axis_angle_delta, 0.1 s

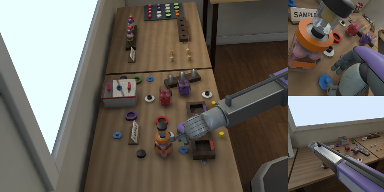R 743 -78 47, -1 0 -100, -13 -99 0, 28, tips 15 26 122, 24 69 123, 6 70 123, -9 31 79, -18 32 70. Base. Camera 1133 753 1071, -22 -74 -64, -93 35 -9

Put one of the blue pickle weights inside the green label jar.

position: 0.0 0.0 -0.4; rotation: 0.68 -0.56 0.48 0.2; gripper: 2.8; thumb: 0.0 0.0 0.0; index: 0.0 0.0 0.0; middle: 0.0 -0.1 0.0; ring: 0.0 0.0 0.0; little: 0.0 0.0 0.1
